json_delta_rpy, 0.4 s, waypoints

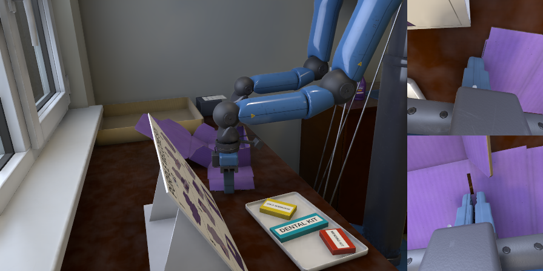R 504 -102 19, 37 -2 -93, -5 -100 0, 7. L 522 281 12, 0 0 -100, -5 -100 0, 0. Base. Camera 596 1161 503, -1 -94 -34, -100 3 -5

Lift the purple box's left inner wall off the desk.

{"right": {"position": {"x": -0.9, "y": -0.1, "z": -8.3}, "rotation": {"roll": -0.2, "pitch": -0.1, "yaw": -0.1}, "grip": 0.08}, "left": {"position": {"x": 0.4, "y": -5.2, "z": 3.4}, "rotation": {"roll": -2.5, "pitch": 0.2, "yaw": 0.2}}}
